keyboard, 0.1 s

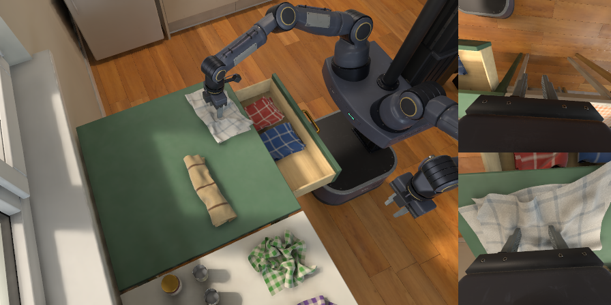R -83 1053 768, -3 100 -1, 45 0 -89, 57. L 458 935 314, -10 99 -4, 41 1 -91, 30. Base. Camera 1867, -3 88 48, 100 3 0

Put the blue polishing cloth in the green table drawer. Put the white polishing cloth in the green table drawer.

-
